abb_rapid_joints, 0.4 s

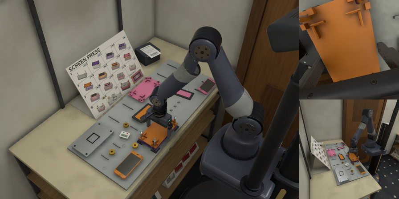R joints -17 40 107 0 33 -73, 414 106 49, 0 0 -100, 100 0 0, 107. Torso joints 556. Base. Camera -94 852 1153, 42 -57 -71, -80 -60 -1
MoveAbsJ [-16.7,39.7,107.1,-0.4,33.3,-72.9], vmax, fine, tool0;
g_MoveTo 107.2;
Set_torso [555.6];
Set_base [0.0,0.0,0.0];

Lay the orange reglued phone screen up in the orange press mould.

MoveAbsJ [-17.5,31.7,105.6,-0.3,42.7,-72.2], vmax, fine, tool0;
Set_base [0.2,-0.1,0.0];
